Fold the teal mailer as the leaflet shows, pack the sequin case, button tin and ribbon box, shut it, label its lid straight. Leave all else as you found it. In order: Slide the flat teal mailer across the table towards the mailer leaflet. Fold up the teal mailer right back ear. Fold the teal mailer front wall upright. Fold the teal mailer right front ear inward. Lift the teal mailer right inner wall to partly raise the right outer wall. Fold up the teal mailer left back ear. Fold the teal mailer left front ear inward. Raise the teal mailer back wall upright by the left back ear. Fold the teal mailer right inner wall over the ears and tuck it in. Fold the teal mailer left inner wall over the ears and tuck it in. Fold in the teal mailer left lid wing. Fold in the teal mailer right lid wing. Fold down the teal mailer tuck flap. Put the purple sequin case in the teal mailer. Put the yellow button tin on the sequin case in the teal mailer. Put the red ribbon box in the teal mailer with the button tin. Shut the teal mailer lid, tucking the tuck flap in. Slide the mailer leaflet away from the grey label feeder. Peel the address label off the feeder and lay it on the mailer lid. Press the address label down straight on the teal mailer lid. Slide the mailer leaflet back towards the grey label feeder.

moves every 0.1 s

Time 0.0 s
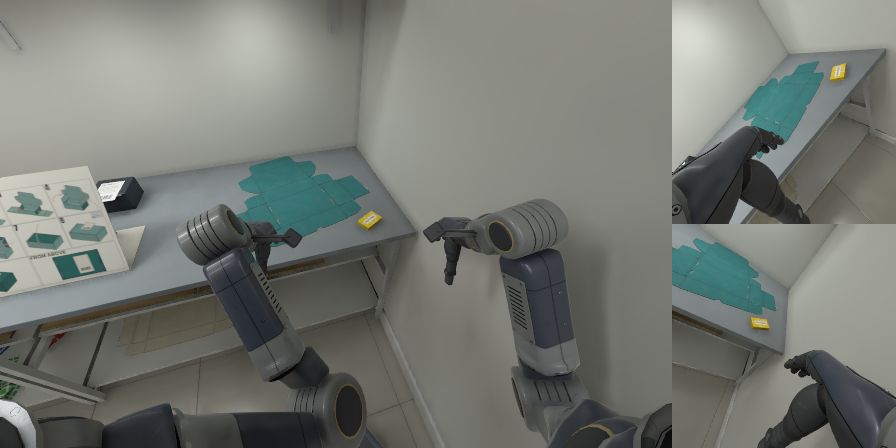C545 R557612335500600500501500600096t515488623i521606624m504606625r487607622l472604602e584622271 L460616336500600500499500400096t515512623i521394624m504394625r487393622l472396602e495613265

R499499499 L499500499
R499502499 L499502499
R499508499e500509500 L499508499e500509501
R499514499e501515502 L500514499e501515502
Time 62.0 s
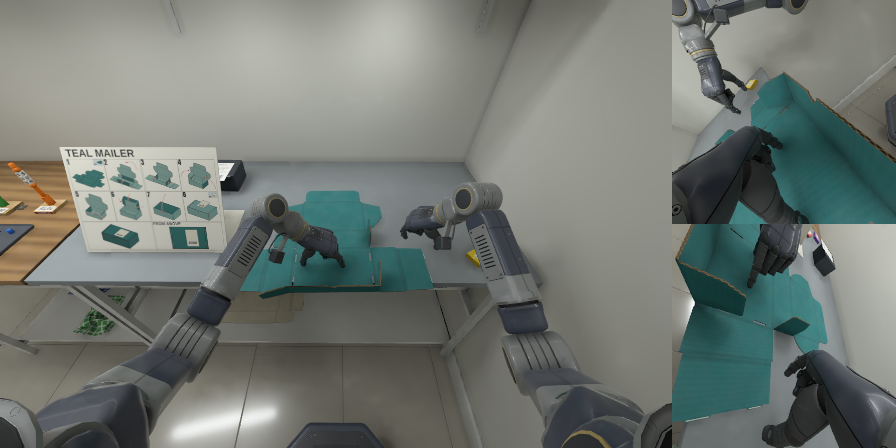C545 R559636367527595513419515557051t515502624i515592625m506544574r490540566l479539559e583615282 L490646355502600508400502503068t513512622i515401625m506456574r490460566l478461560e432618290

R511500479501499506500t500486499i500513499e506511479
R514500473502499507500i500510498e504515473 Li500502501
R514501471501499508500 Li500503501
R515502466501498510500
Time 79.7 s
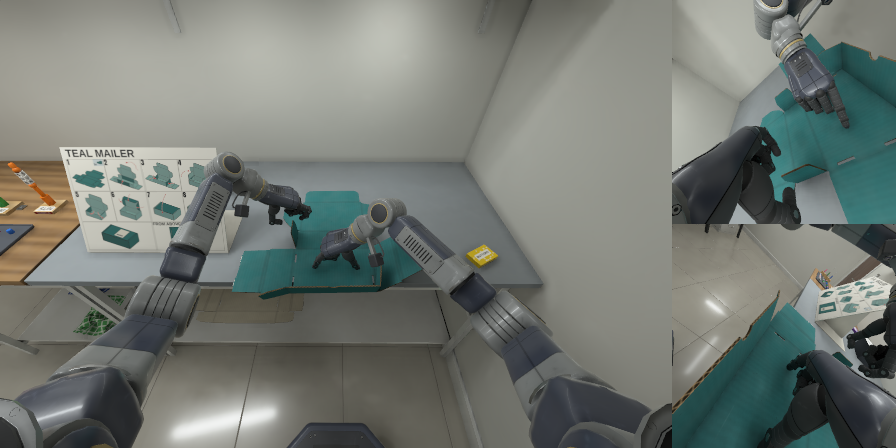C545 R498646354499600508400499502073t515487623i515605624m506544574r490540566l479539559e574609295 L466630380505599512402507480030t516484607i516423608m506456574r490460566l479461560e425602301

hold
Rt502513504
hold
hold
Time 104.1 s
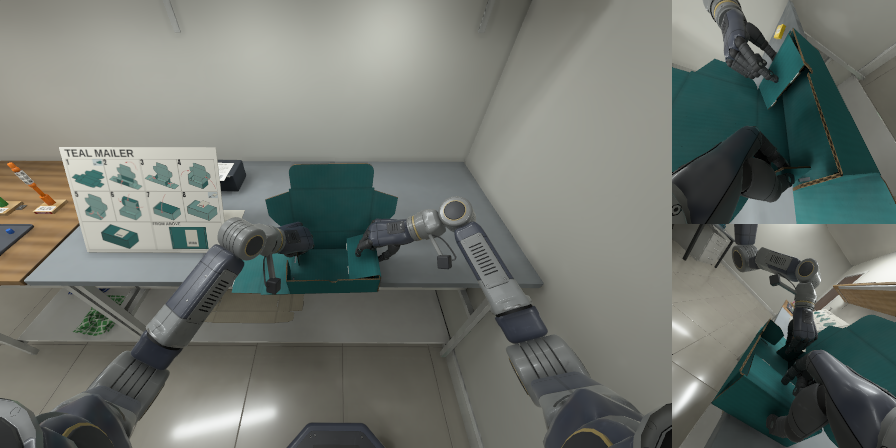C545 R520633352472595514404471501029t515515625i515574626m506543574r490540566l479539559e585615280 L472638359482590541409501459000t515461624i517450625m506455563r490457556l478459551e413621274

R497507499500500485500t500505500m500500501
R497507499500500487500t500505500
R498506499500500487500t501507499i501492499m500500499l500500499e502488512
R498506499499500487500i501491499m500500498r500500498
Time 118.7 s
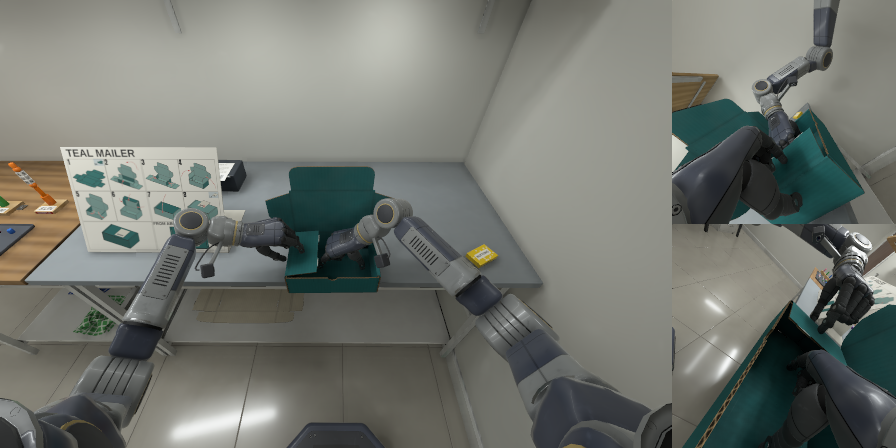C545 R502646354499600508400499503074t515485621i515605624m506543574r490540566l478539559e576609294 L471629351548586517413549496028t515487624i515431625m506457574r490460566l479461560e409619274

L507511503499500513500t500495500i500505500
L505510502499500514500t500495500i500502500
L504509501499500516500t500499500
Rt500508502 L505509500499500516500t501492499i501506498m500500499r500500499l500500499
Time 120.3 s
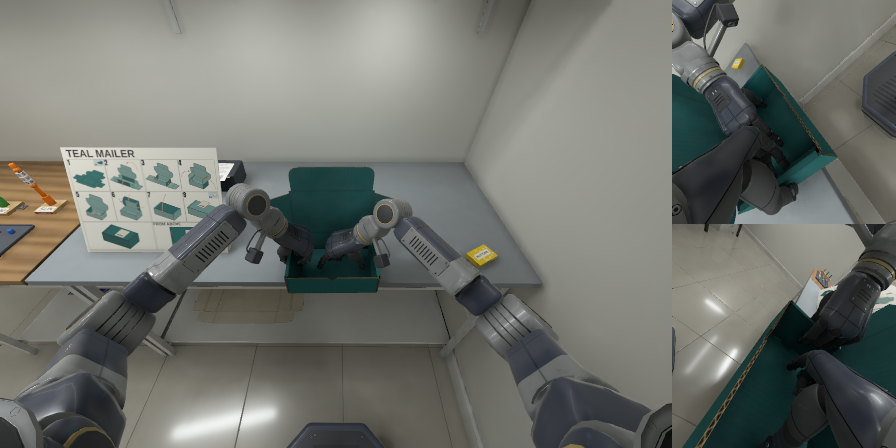C545 R501646354499600508400499503074t515485621i515605624m506543574r490540566l478539559e575609294 L471638352479597514402479496011t515475624i516441624m506457569r490459562l479460556e407602292

L495502500t502487497i502513496m500500498r499499499
L494502500t502487497i502515495r500499499l500499499
L494502500499500499500t502486497i503516495m500500499r500500499
L494501500500500498500t502486496i503517493m500500499r500500499l500500499
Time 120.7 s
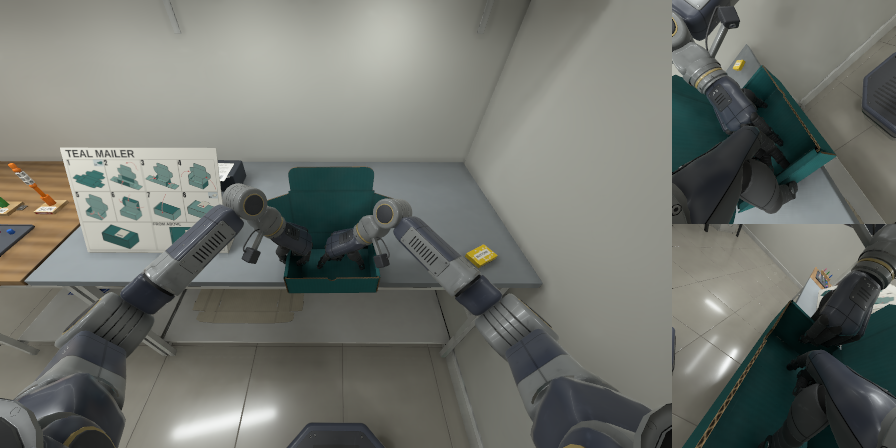C545 R501646354500600508400499503074t515485622i515605624m506543574r490540566l478539559e575609294 L470638352481597514402481496009t515473624i516440625m507456567r490458560l478459555e407603291

L494500500500499494500t502485496i503519493r500500499
L494499500500499489500t502485496i503521492m500500499r500500499
L493497500500500485500t503484495i504521491r500500499l501500499
L493495500500500482500t503484495i505523490m500499499r500499499e494513481
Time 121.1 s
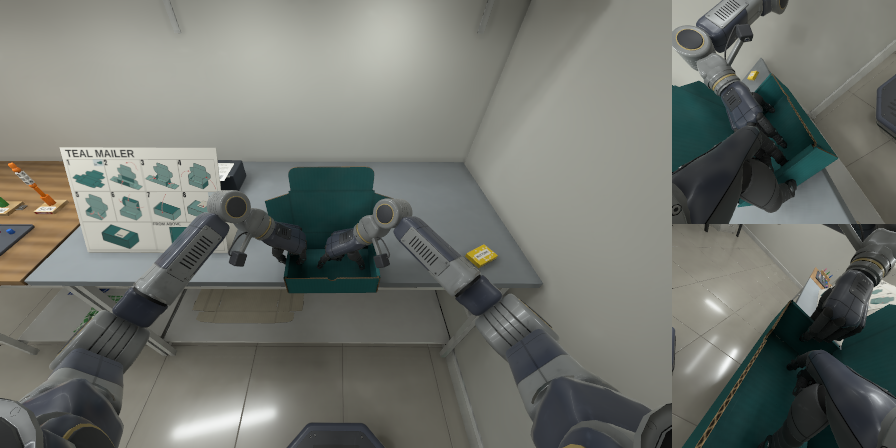C545 R501646353499600508400499503074t515485622i515605624m506543574r490540566l478539559e575609294 L470638351498599514400499496007t515470623i516440625m507456566r490459559l479459554e405607286

Rt499508502 L493494500500500481500t503481494i505528488r500499499
L494494500501500481500t503481494m500500499r500499499l500500499
L494494500501499482500t504479493i506529487m500500499r500500499
Rt499508502 L494493500501499483500t504477492i506531485m500500498r500500499l500499499
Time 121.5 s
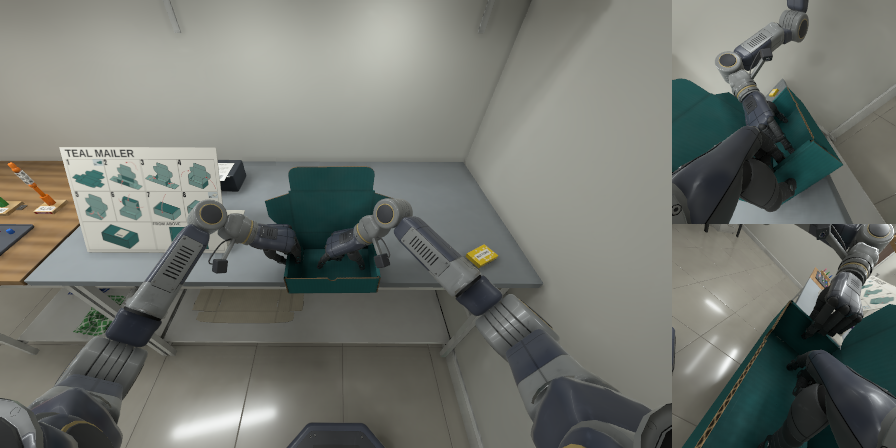C545 R501646353499600508400499503074t515485622i515605624m506543574r490540566l478539559e575609294 L469637351524596515403525496005t515469623i516442626m507456565r490458558l478459553e406613278

Rt499507502 L494493500501500486500t504476491i506532484r500500499
Lt504474491
Lt505473490i507533483r499499499l500500499
Li507534481m500500499
hold
Rt499507501
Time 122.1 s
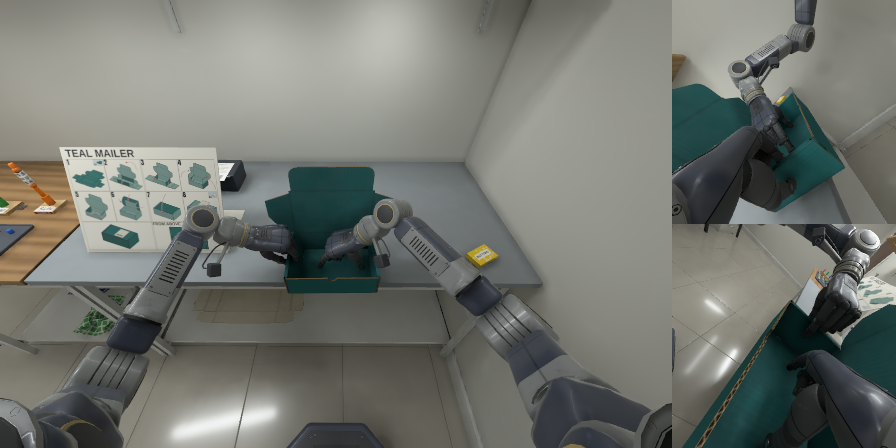C545 R501646353499600508400499503074t515485622i515605624m506543574r490540566l478539559e575609294 L469636351532593515406533496005t515469624i516442626m507455563r489457557l478459551e407616275

L497494500500499500500t504478492i505528486r500500499
L498495500500499504500t503484495i504522490m500499499
L499497500500500509500t503489497i503518493
L500498500500500511500t503493498i503515494
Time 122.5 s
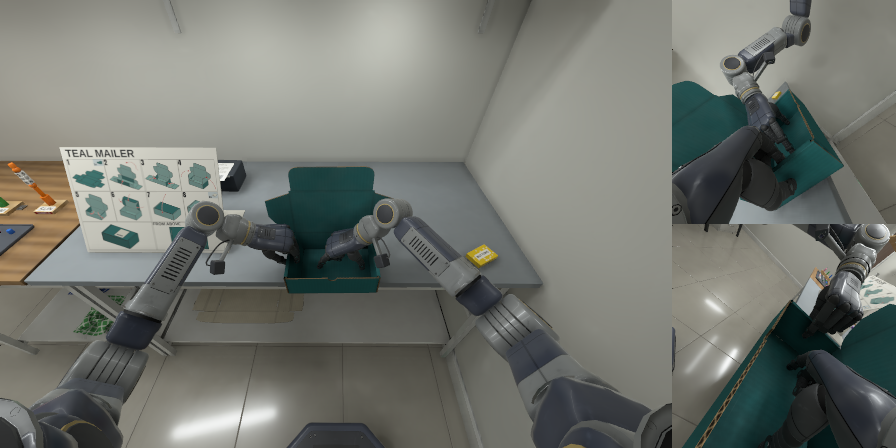C545 R501646353500600508400499503074t515486622i515605624m506543574r490540566l478539559e575609294 L469636351523596515403524496006t515470624i516442626m507454562r490457556l478459551e406615277

L500499501500500512500t503495499i502512496
R502515499 L501501500499500515500t502496499i501511496e494485514
L501502500499500517500t501497499i500510497m500501501
L500504500499499517500i501509497
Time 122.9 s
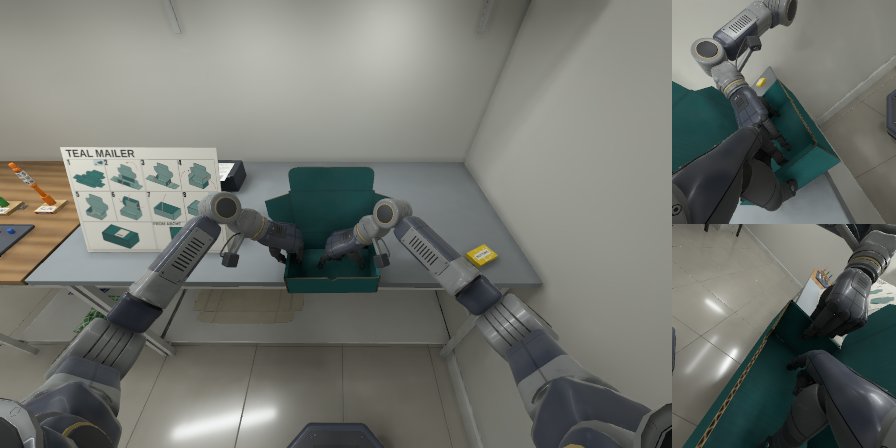C545 R501646354500600508400499503074t515485621i515605624m506543574r490540566l478539559e575609294 L470636351504599514400505496008t516471624i516442626m507455562r490457556l478459551e405609284

L500506501499499517500t501497500i501508498m500501502r500500501l501500501
L500508501499500517500t501497500m500500502r500501502
L499509501499500515500i501507498m500500502l501501502
Lt500496499m500500502r500501502
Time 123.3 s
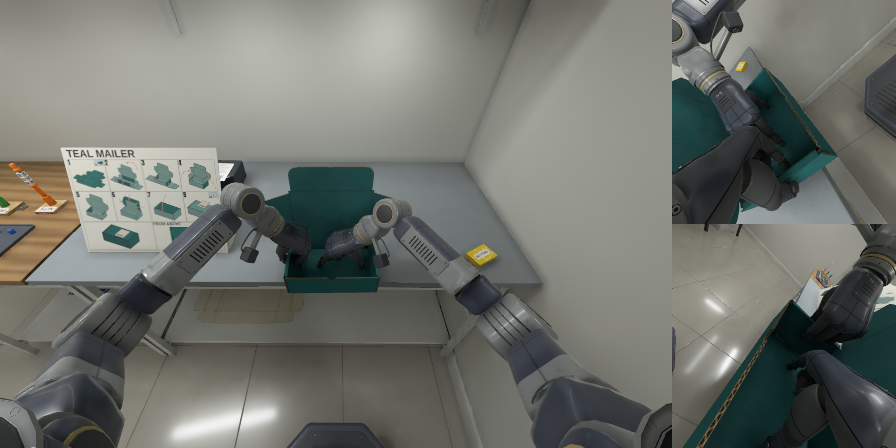C545 R501646354500600508400499503074t514486621i515605624m506543574r490540566l478539559e575609295 L470637352482597514402482496009t517474625i516443626m507455565r490458558l479459552e406602291

Lm500500502
Ll500500501
Lm499500501r500500501
Li501505499
Lt500492498i501507498m500501501l501500501
Rt500507502 Lt501483495i503516494
Lt502472490i505526487r500500499l501500500
L494506500499500500500t502467487i506531483m500499498r500499498l500499498
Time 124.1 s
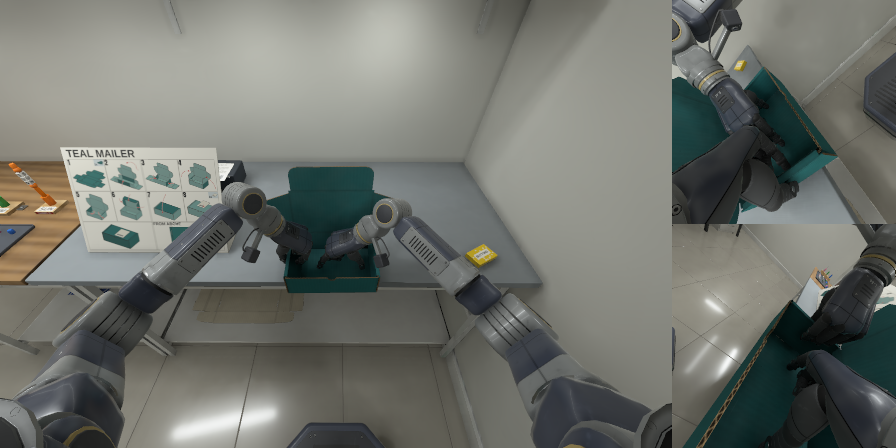C545 R501646354499600508400499503074t515485621i515605624m506543574r490540566l478539559e575609295 L470637352481597514402481496007t517473624i516444625m507456567r490458560l479460554e406602292

L494505500499500498500m500500497r500499497
L493504500499499493500m500500497l500499498
L492502500499499487500i506530484m500499497r500499498
L492501500499500484500l500500499
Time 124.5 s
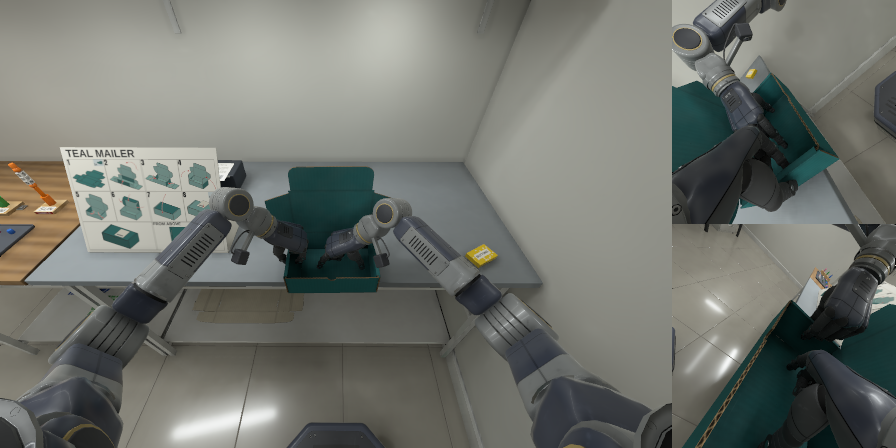C545 R501646354499600508400499503074t515486622i515605624m506543574r490540566l478539559e575609294 L470637352492599514400492495006t516471624i516444625m507456564r490457557l478458552e405606287

L492500500500500483500e496514480
L493499500501500482500t503472489i507532483e497514480
L494498500501500481500
L494496500501500482500t503475490i507534481r500500499
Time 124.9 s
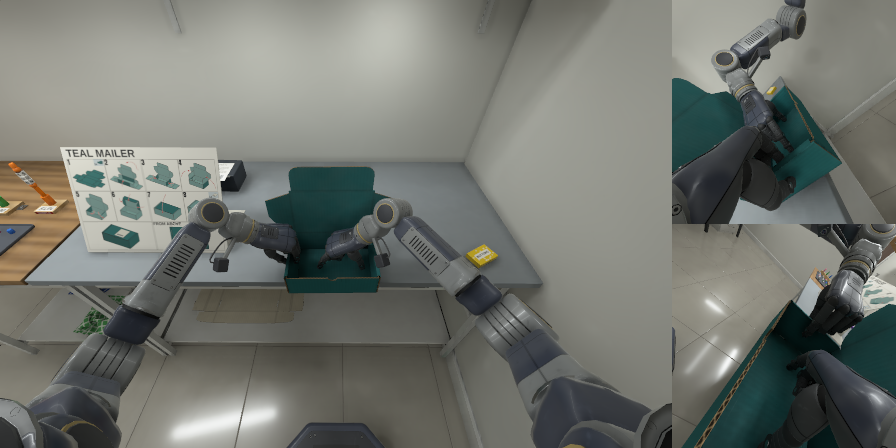C545 R501646354499600508400499503074t515485622i516605624m506543574r490540566l478539559e575609294 L469636351521597515403522496001t516466623i516445625m507455563r490457556l478459551e405612279

L496495501501500484500
L498495500500500489500t503475490i507531482
hold
L499495500
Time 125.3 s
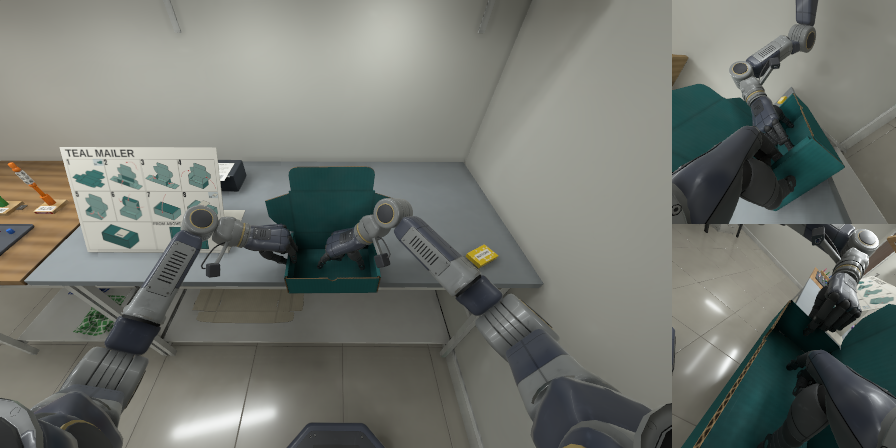C545 R501646353499600508400499503074t515485622i516605624m506543574r490540566l478539559e576609294 L468636351533593515406534496000t516466623i517448625m507455563r490457556l478459551e407616275

hold
hold
hold
Ri501486503 L501497500500500507500t503476491i506528485
L503500500500500515500t502479492i505526486
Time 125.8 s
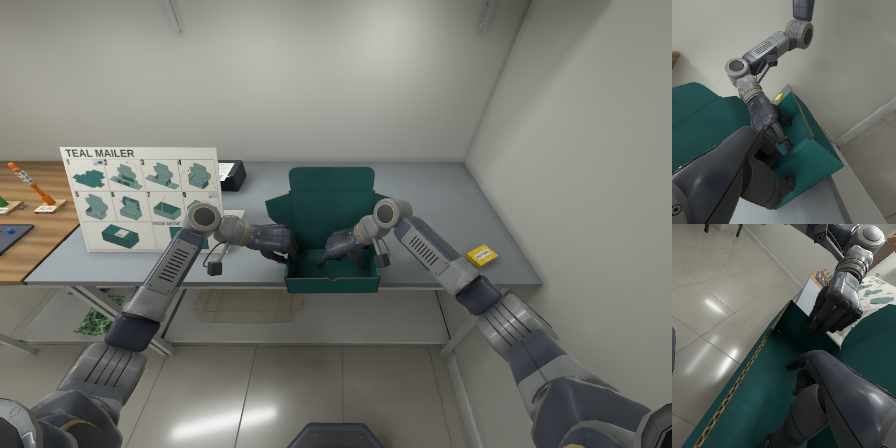C545 R501646353499600508400499503074t515485622i516605624m506543574r490540566l478539559e576609294 L469636351526595515404526496000t516466623i517448625m507455563r490457556l478459551e406615276

L503502500499500517500t502481494i505524488
Rt499507501 L503505500499500515500t502485495i504520490
Rt499507501 L502508500500500510500t501489497i503516493
L500511500t501491497i502514494
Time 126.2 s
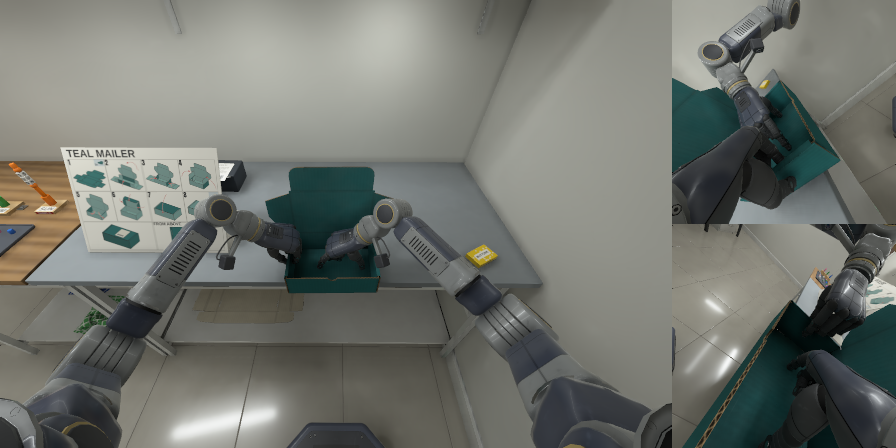C545 R501647354500600508400499503074t515486622i515605623m506543574r490540566l478539559e575609294 L469637352508598516400509496000t516467623i517448625m507455563r490457556l478459551e405610282

Rt499507502i501486504 L500514500t501489497i503516493
L500516500t502487496i504518492
Rt499507502 L499517500t503485496i504519491
L499518500498500500500t501482494i503518492e500503497
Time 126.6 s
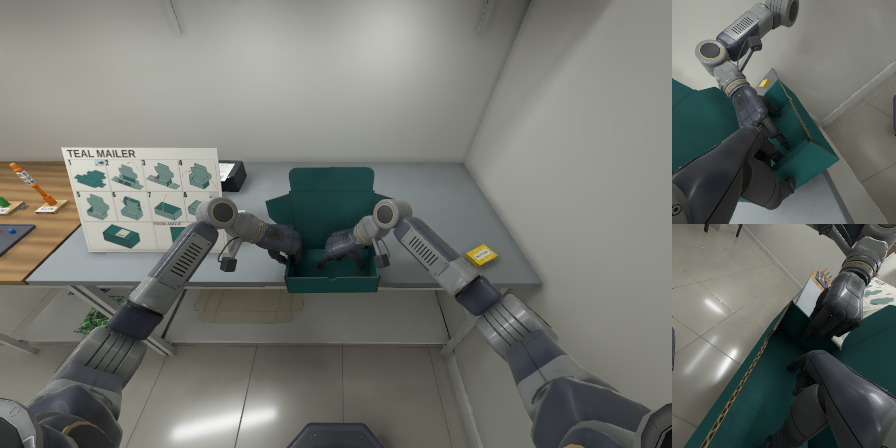C545 R501647354499600508400499503074t514485622i514604624m506543574r490540566l478539559e575610295 L469638352508598516401509496001t516468623i517449625m507454562r490457556l478459551e405611282

Rt500508502i502487503 L499520500i503517492
L499522500
Rt501507501 L499522500
hold
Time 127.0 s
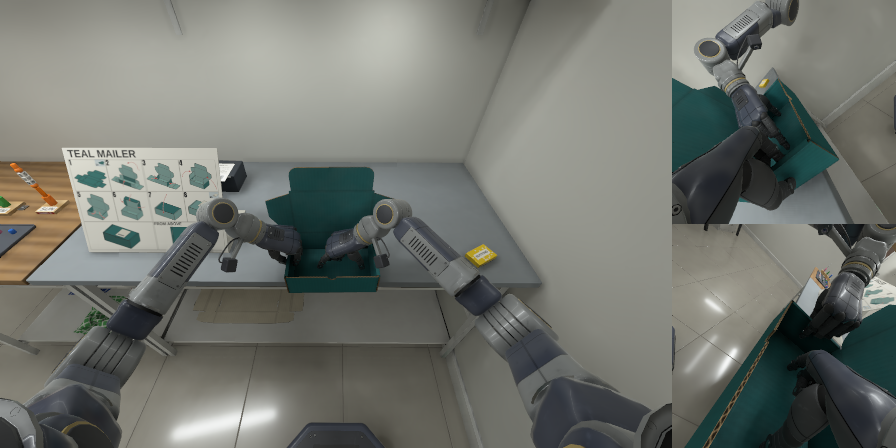C545 R501647354500600508400500503074t514486622i514605623m506543574r490540566l478539559e575609295 L469639353508598516401509495001t515468623i519449625m507454561r490457556l478459551e405611282

Ri503486503
Rt502506502i503486504
hold
Rt502506502
hold
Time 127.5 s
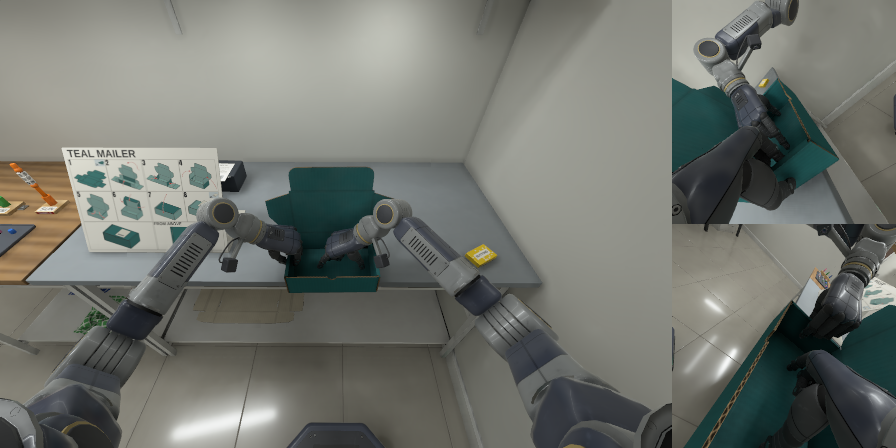C545 R501646354499600509400499503074t514486622i515605624m506543574r490540566l478539559e575609295 L469639352508598517401509495001t515468623i519450624m507454561r490457556l478459551e405611282

Rt502507502i503487503
hold
Ri503487503
Rt503506502
Rt503506501
Ri504486504
hold
Rt503507502
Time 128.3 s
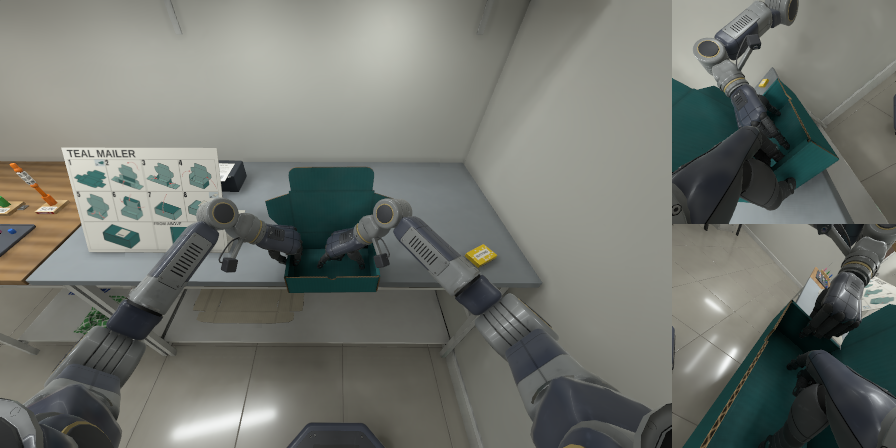C545 R501646355500600509400500503074t515486622i516606624m506543574r490540566l478539559e575609295 L469639352508598517401509495001t515468623i519450624m507454561r490457556l478459551e405611282

Rt503506502
R502508498 L498515500497500501500t503474490i503524487
R504497498e505496501 L499506500497500503500t504471488i504527484
R507490498 L499501501498501503500
R510488498t501501501i501491502 L499501500
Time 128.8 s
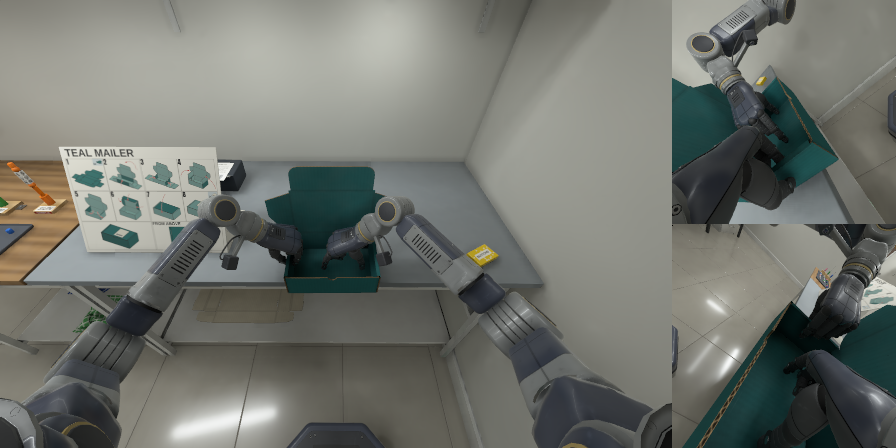C546 R503644352500600507400500503062t517491623i518594627m506543574r490540566l478539559e577608294 L469638351505599514400505495000t515467623i517449624m507455562r490457556l478459551e405609282

R511491498t498497500i498504499 L500501498500500500500
R510498497i497512497
R508502501i497512497 L501501500
R507503507t499498499i498508497 L503501506t503474489i505525486
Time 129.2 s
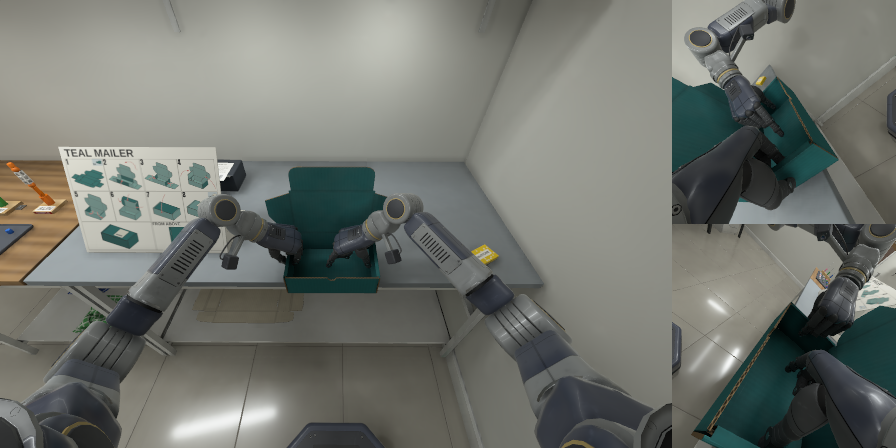C545 R507643352501600507400500502067t516491624i516602625m506543574r490540566l478539559e579608293 L469638351505599514400505495000t515467623i517449625m507455562r490457556l478459551e405609282

R508502513t499496499 L505501513t502480493i503519491l500499499
R509501517t499495498 L507501519
R510500520500501500500t499494498i500503499 L509501521500501500500t503477491i504523488
R510500520t499493498 L509502520t503475489i504526485l501500500
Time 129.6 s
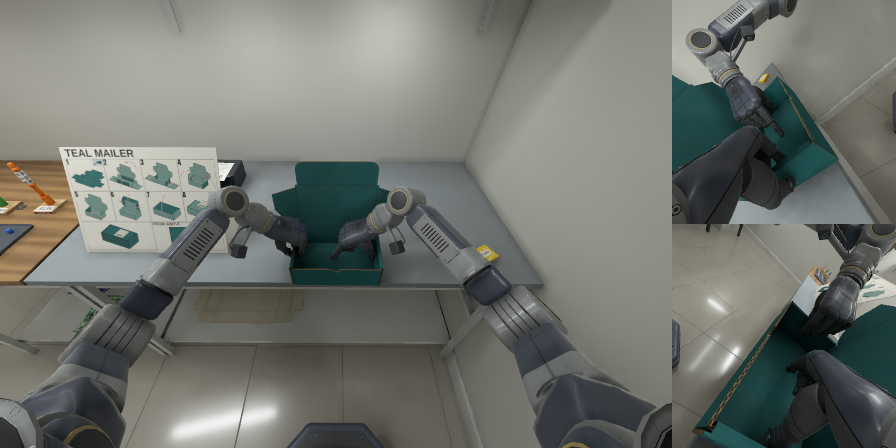C546 R511643360501600507400501503067t515491624i515602625m506543574r490540566l478539559e578605296 L472638358505599514400505496000t515467623i518448625m507455562r490457556l478458550e408606288

R508500516t499493498 L507502517t503472488i505529483
R506500511 L504501511
R501501506t500493497 L502501506
R494504502
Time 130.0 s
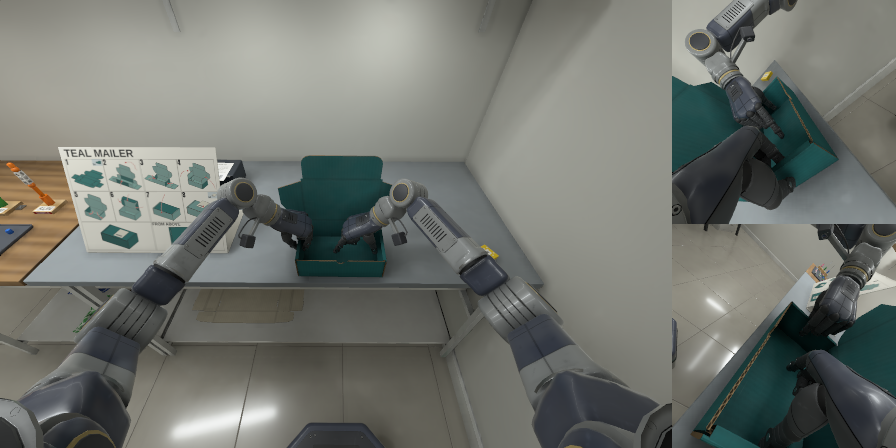C546 R512644365501600507400500503070t515489623i515604624m506543574r490540566l478539559e576603298 L475638364505599514400505497000t515467623i517449625m507454562r490457556l478458550e411603293

R490508500t500494497
R489513499t502497499
R493512499t502502501
R497509498t502504502
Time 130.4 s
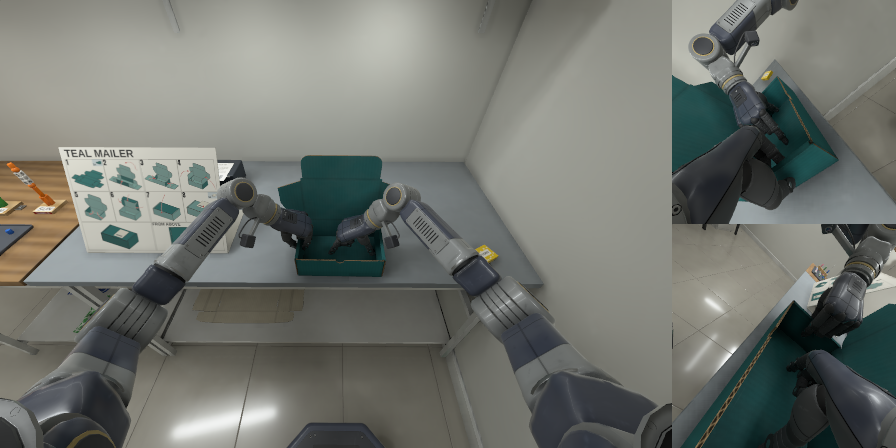C545 R509646366499600507400499503075t516483621i515603625m506543574r490540566l478539559e573604299 L474638365505599514400505496000t514467623i517449625m507455562r490457556l478458550e411603293

Rt498505502i501503499
Rt499505502i501504499
Rt501506502i501505498
R498510498 Lt502485495i503515493
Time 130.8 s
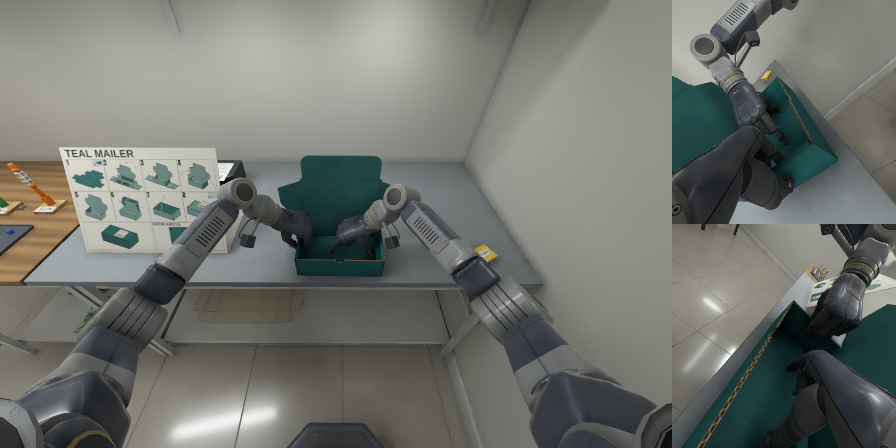C545 R508646366499600508400499503075t516484621i515603624m506543574r490540566l478539559e573604299 L474638365505599514400505496000t514467623i517449625m507455562r490457556l478458550e411603293

R498511498499500499500t501507503i501505499 Lt501500500i500501500
R498513498499500500500t501508503 Lt500501500i500499500
R499514498i502503499 Lt500502500i500497500
R500514498500500501500t502511504 L500494499500500501500t500503500i499497500
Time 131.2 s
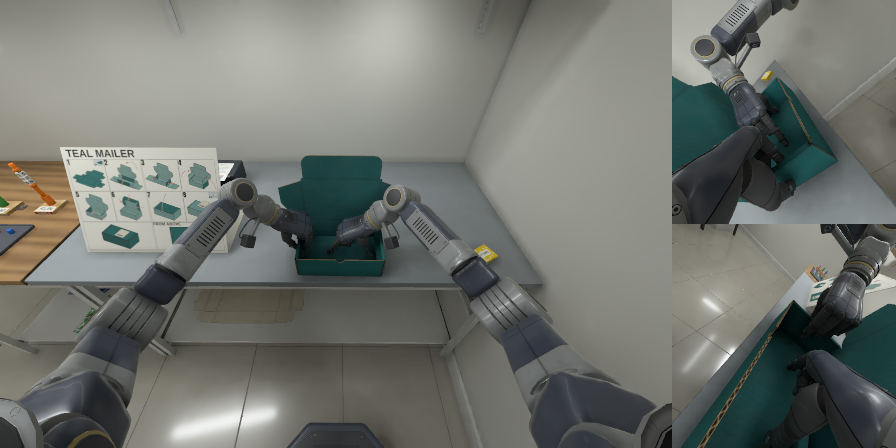C545 R508647366498600508400498504077t516482621i515605624m506543574r490540566l478539559e573604299 L475638365505599514400505496005t514470624i517446625m507455563r490457556l478458550e412603294

Rt500513504 L499480499501500502500t501507500i499488500m500500502r500501502l500501501
Rt500514504 L498469499501499503500t501515500i499479500m500502506r500504504l501502505e492484507
Rt500515504e500502499 L498467499501499504500t501521500i499474500m500501504r500501505l500502504
Rt500516504 L490474501500496500500t500525500i499473500m500501507r500501503l501502506
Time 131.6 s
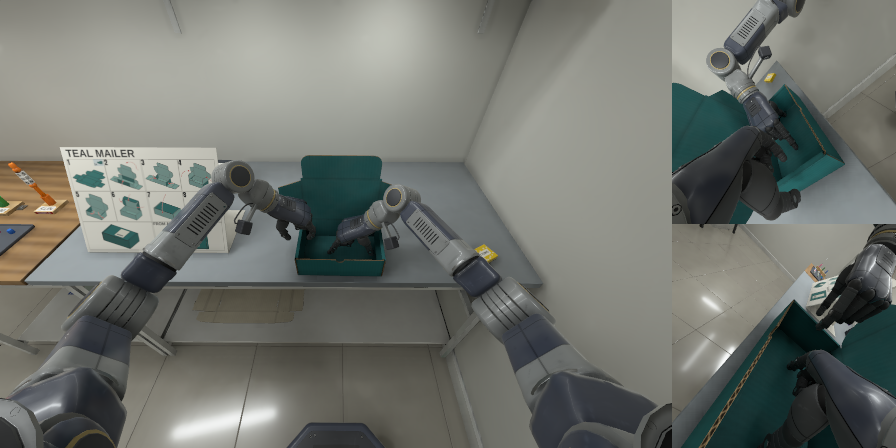C545 R509647366499600509400499504077t516483621i515606624m506543574r490540566l478539559e574604299 L474627364500599516400501496027t515484624i515427625m507456567r490460559l479460554e409598296

Rt500517504i501503499 L475486505499492494500t501524500i500473500m500500506r500499505l500501504
R499515498t500517504 L463494509498489490500t500518500i500479499l501501504
Rt500517504 L461497510498488489500t500512499i500487499m499500503l500500502
Rt500518504i501500500 L462497509498487489500i500493499r500500502
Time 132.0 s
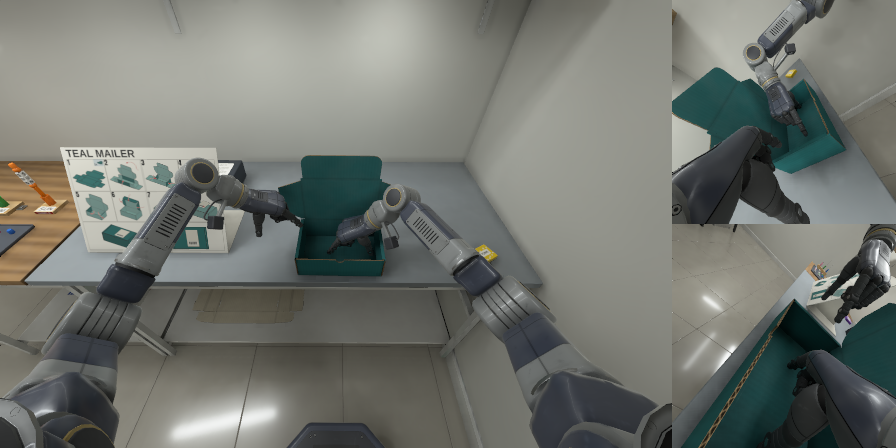C545 R509647367500600508400500504077t516484622i516608623m506543574r490540566l478539559e574603300 L461622367510598514403513480068t515510624i515397625m506456573r490459564l479461559e404600291

L463496509498488489500m500500501e489506485
Rt499519504 L464496510499488489500r500501501e490504487
Rt499520505i500499501 L465496510499488489500i500499500r500501501e492504488
L470498513498489490500
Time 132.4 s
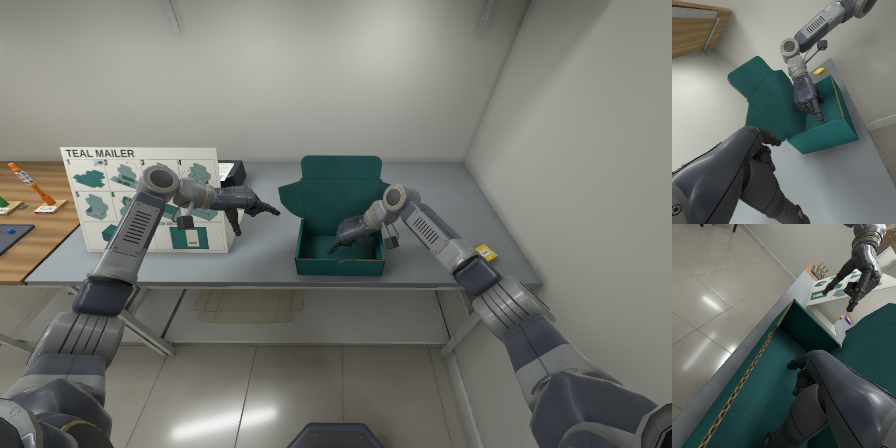C545 R509647367500600508400499504076t516484622i515608623m506543574r490540566l478539559e574603300 L443620372526595516413530461072t515512623i515394623m506456574r490460566l478461559e400602285

Rt499521505 L478499520498490491500
R499515498499499502500t499520505i501498501 L489500528498491493500
L500502536498493495500
Rt499519504 L512503531498498496500
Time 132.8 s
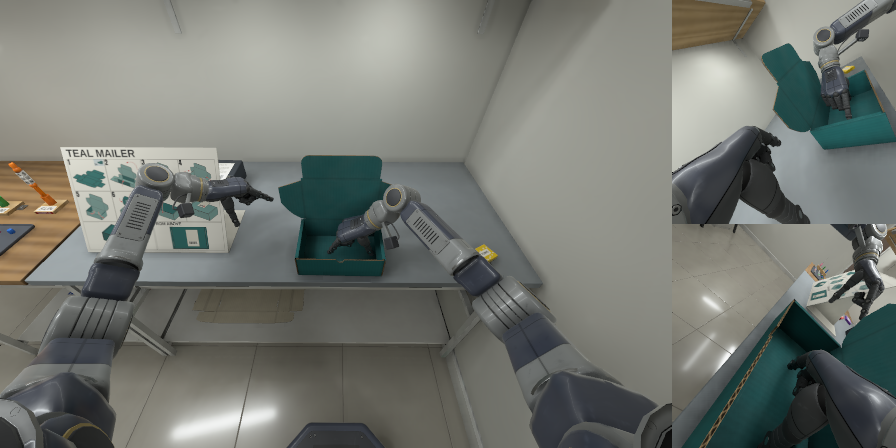C545 R509647367499600508400499504076t516484622i515607623m506543574r490540566l478539559e574603300 L441620384534593516422537450071t515512623i515394624m506456574r490460566l478461559e403599290

Ri501497501 L524502516498506498500
L527501502497511498500
L520500492495511498500
Rt498518504 L511500483495508498500
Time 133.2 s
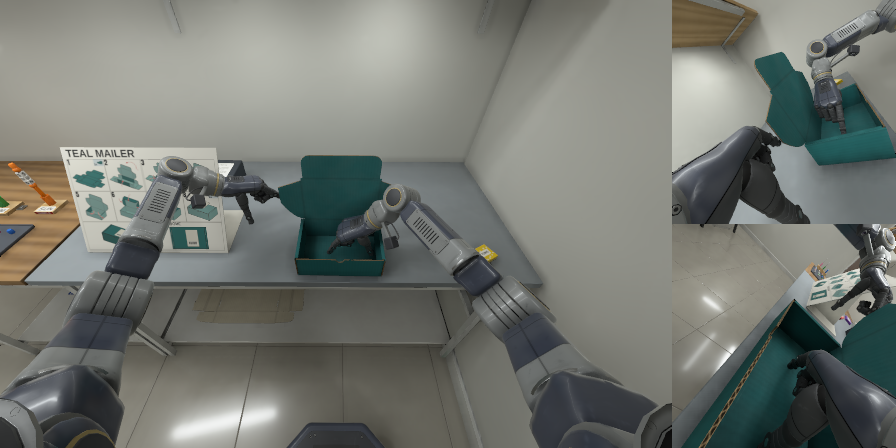C545 R509647366500600508400499504077t516484622i515608623m506543574r490540566l478539559e574603300 L450620383538592505417537459071t515512623i515394624m506456574r490460566l478461559e409595298

Rt498516504i501496502 L506501473496504498500e490513485
Rt498515504i501495502 L509502467498498499500
Rt497514503 L518501467499492500500
L526499473499488500500i502499500
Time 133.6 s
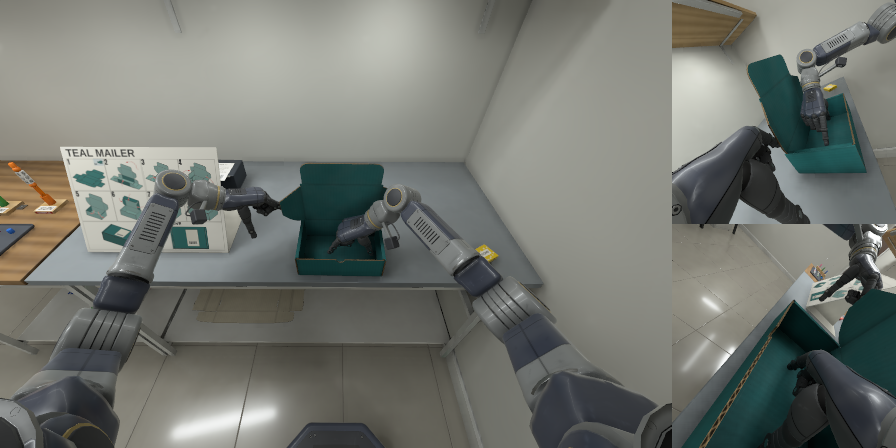C545 R509647366499600508400499504077t516483621i515606623m506543574r490540566l478539559e574603299 L456621370539592505420537452070t515512623i513397624m506456574r490460566l478461559e405604287

L531498481500485499500
Ri501496502 L531498489500483500500i503496499
L529498495500482500500i503495499
L526498499500482500500i503495499e505510490
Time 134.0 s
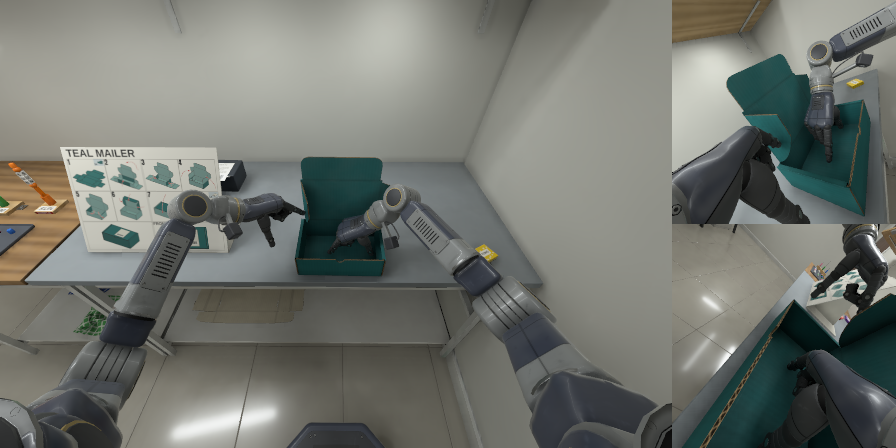C545 R509647367499600508400499504076t515484621i515606623m506543574r490540566l478539559e574603300 L468620366537592515436537433071t515512623i514396624m506456574r490460566l478461559e406614278

Rt497515503i502495501 L523499502500483500500i503495499e505507495
L521500504500483500500
Rt496515503 L521501507500482500500i502495499
L519501510501482500500
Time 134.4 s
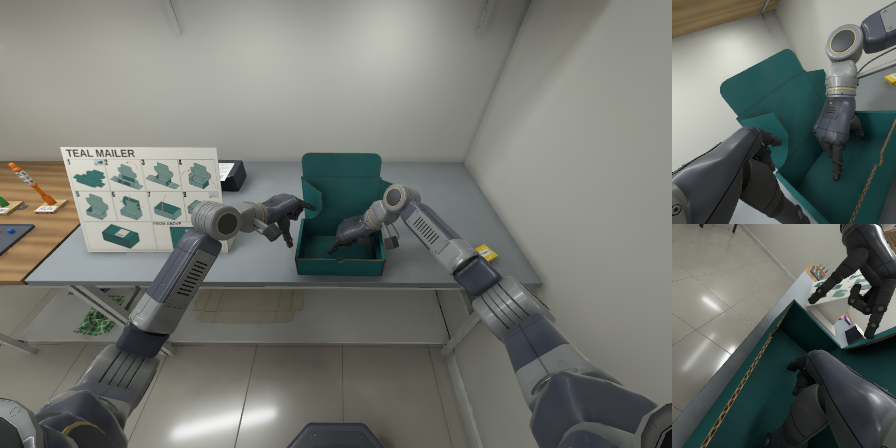C545 R509647367499600508400499504075t515484622i515605624m506543574r490540566l478539559e574603300 L475619368532592523453537420071t515512623i516395624m506456574r490460566l478461559e410618277

L517502512501482500500
L516503516500482500500
L516506522500482500500i500497499
L513506520500486501500
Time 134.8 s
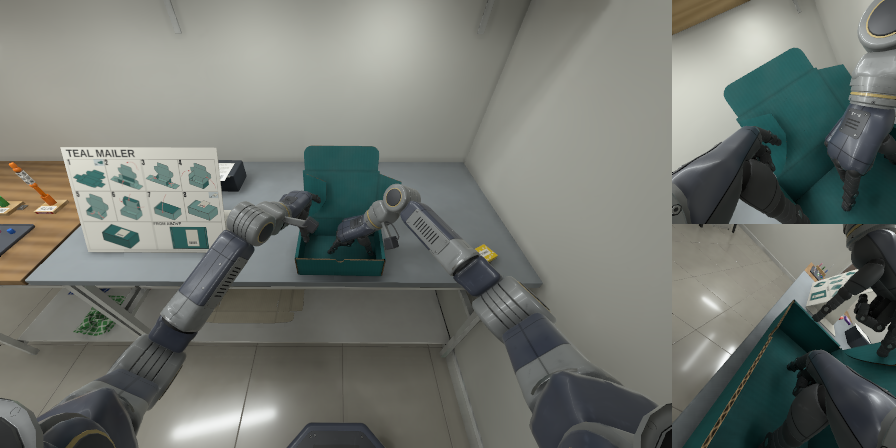C545 R509647367499600508400499505075t515484622i515605624m506543574r490540566l478539559e574603300 L483620375524591533479538410072t515512623i516394623m506456574r490460566l478461559e418620281

L506505510500493501500
L498502497500501501500i501497499
R499515498t496515503 L490498484500508501500e486502488
L483497478499513501500
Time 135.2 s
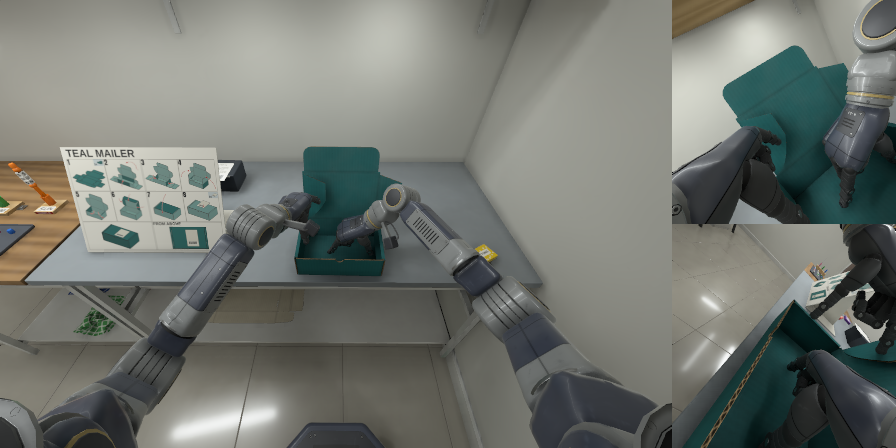C545 R508646367499600508400499505075t515484622i515605624m506543574r490540566l478539559e574603300 L482620372524591533477538410072t515512623i516393623m506456574r490460566l478461559e418620280

L479498479499515500500i500500499
L477501482499515500500i499502500
L474504486499515501500i499503501
L469505492499516501500i499504502
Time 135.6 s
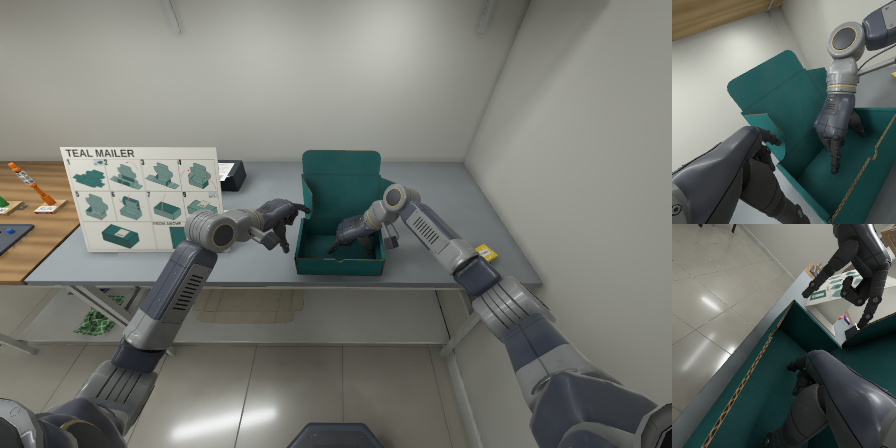C545 R508646367499600508400499505075t515484622i515605624m506543574r490540566l478539559e574603300 L473620364531592526458538417072t515512623i516394623m506456574r490460566l478461559e410621272

Rt495516503 L462504500499515500500i500502501
L468502503500511500500i500499500
L484500502
hold
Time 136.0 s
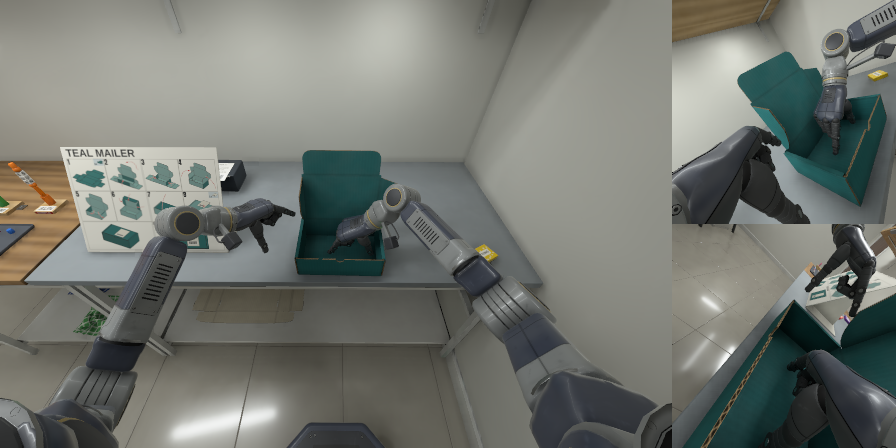C545 R509646367499600508400499505075t515484622i515605624m506543574r490540566l478539559e574603300 L461620363534592521445538425072t515512623i515394624m506456574r490460566l478461559e405618270

hold
Ri503497501
hold
hold
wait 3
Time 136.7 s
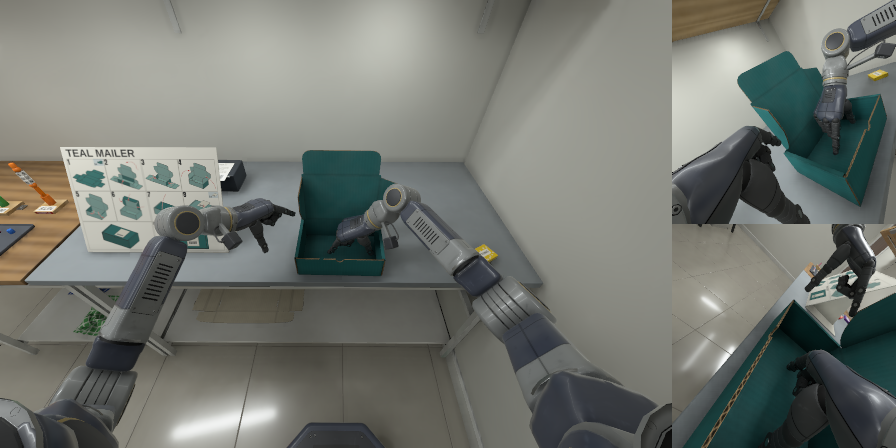C545 R508646367499600508400499505075t515484622i515605624m506543574r490540566l478539559e574603300 L461620363534592521446537425072t515512623i515394624m506456574r490460566l478461559e404618270

R499503498 L505500498500506504500
R499490498t495517504 L510500494501512508500e492487511
R500475498499499501500t498512502i502499500 L512499492502514510500
R502461497500500500500t502499500i499504498 L512498490502514511500
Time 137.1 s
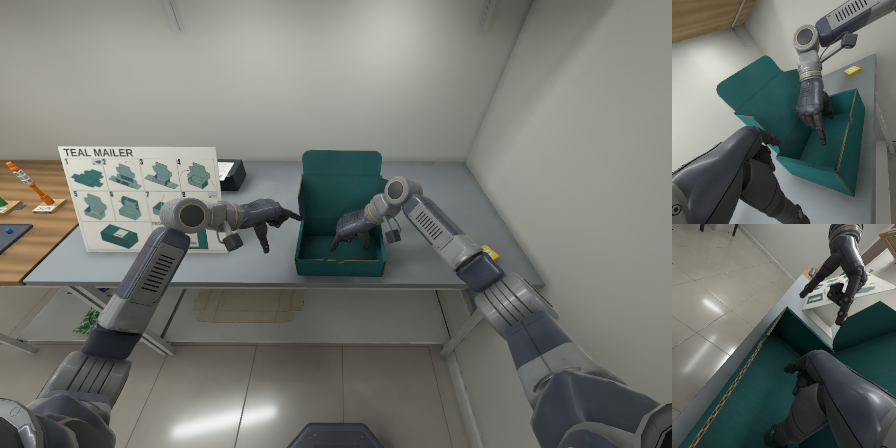C546 R509639365499600507400499504056t510500625i518599626m506543574r490540566l478539559e575602299 L465621360526595517430531436072t515512623i515394624m506456574r490460566l478461559e402614271

R504458495500501500500t504490499i498507498 L513498488502515511500
R507463496500502500500t504489499 L513499489501514510500
R516472498500503502500t503493499e513491500 L514500492501514510500
R527479500500505505500i499503499e519497493 L515500494502514510500
